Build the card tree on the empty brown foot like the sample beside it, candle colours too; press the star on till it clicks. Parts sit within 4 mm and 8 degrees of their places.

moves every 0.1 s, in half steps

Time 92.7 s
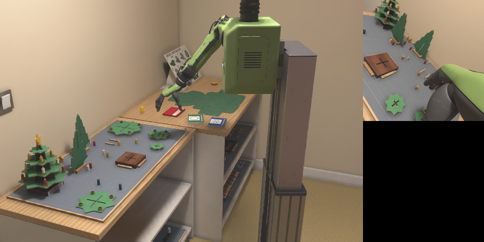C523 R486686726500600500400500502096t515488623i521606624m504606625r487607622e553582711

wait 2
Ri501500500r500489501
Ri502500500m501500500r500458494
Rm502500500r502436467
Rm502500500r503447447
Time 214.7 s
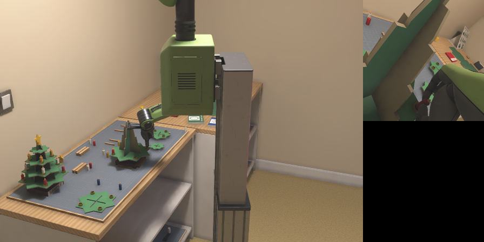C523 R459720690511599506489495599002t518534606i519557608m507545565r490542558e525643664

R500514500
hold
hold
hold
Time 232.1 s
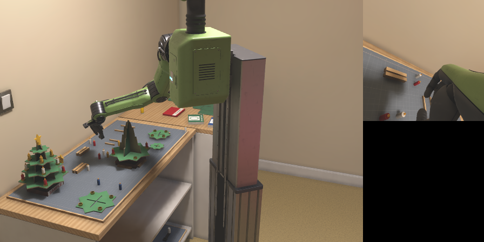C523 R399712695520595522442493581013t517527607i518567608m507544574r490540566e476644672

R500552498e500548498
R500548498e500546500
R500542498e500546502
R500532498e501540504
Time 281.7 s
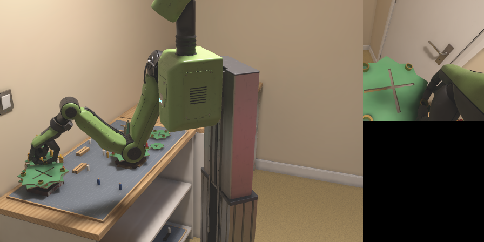C523 R379674563501600495401500485005t517533607i518560609m506545563r490543556e452674589

R500498502500502500500 B500500409
B500500409
R500500500500500500500 B500500409
B500500411
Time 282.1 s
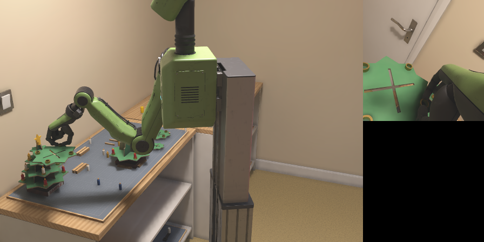C523 R384674599499600495401500511005t517533607i518560609m506545563r490543556e461674605

B500500412
B500500414
B500500416
B500500419
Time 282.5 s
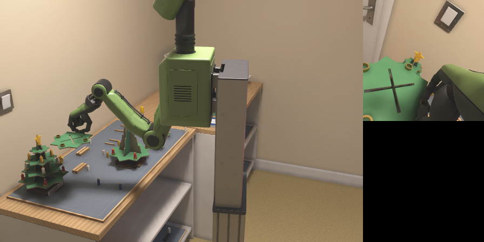C523 R397674629498600495406500535005t517533607i518560609m506545563r490543556e474674617

B500500422
B500500425
B500500429
B500500434
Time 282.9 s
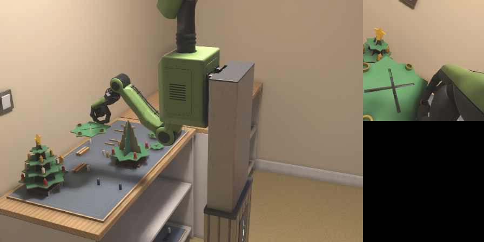C523 R414674653497600495416500554005t517533607i518560609m506545563r490543556e487674624

B500500438
B500500443
B500500448
R498498499 B500500454
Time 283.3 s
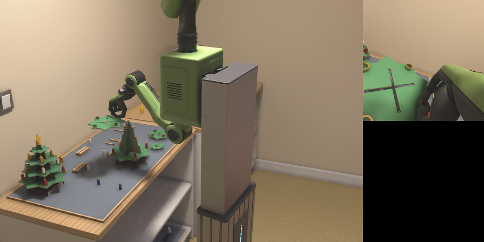C523 R430674668496600496425500567005t517533607i518560609m506545563r490543556e497674628

B500500459
B500500464
B500500470
B500500476
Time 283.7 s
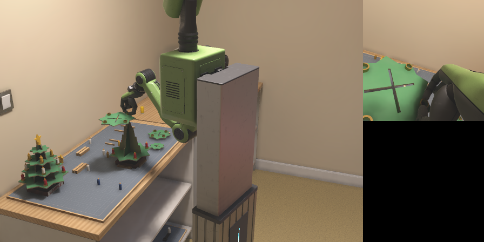C523 R440674675496600496432500573005t517533607i518560609m506545563r490543556e504674630

R499500497 B500500483
B500500489
hold
hold
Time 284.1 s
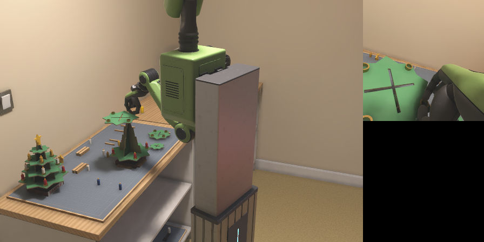C523 R444674678496600496434500575005t517533607i518560609m506545563r490543556e507674630

hold
R491502503500500500500 B500500500
R480504510499500502500
R460508518499498504500
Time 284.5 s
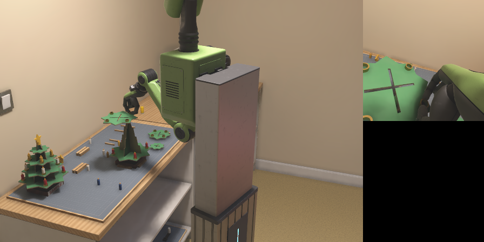C523 R441675679495600496434500575005t517533607i518560609m506545563r490543556e506674631

R443514525497498503500
R432528528496498505500
R430540527496498505500
R445548520
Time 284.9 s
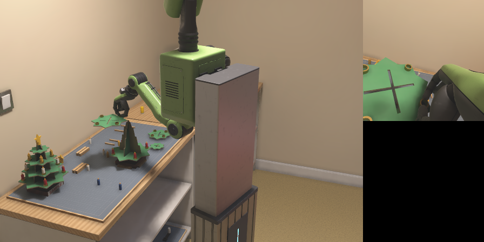C523 R427681685493599493433500574005t517533607i518560609m506545563r490543556e499671632

R465544511499498504500
R480534504
R489522501
R496512501
